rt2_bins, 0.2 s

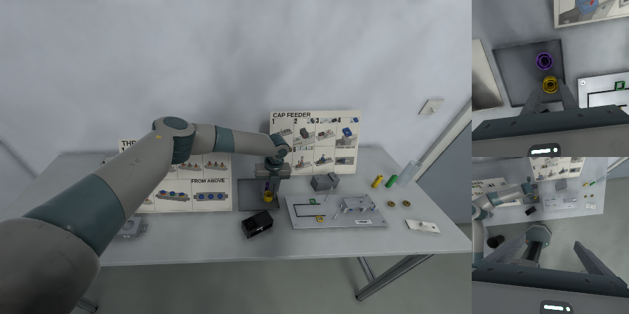R 488 -190 704, 0 0 -100, 0 -100 0, 128. L 677 -3 30, 0 0 -100, 25 -97 0, 39. Base. Camera 139 17 702, 73 16 -66, 22 -98 0

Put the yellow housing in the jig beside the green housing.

0 128 128 128 128 128 128 0 127 130 146 128 128 128 202 128 128 128
